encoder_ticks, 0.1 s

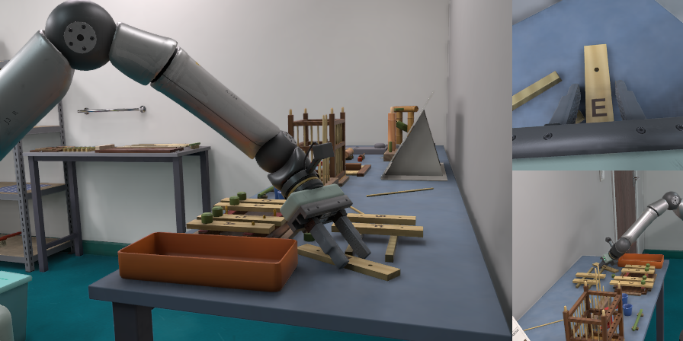R joints 68 41 18 89 -74 55 -68, 285 -617 838, -35 -64 -68, -87 49 0, 44. Torso joints 368. Camera -424 -730 1072, 93 35 -14, 35 -94 -3
2823,2512,2255,3065,1202,2671,1273,44,368

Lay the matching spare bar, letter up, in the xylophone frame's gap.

2825,2514,2257,3061,1208,2675,1263,4,368
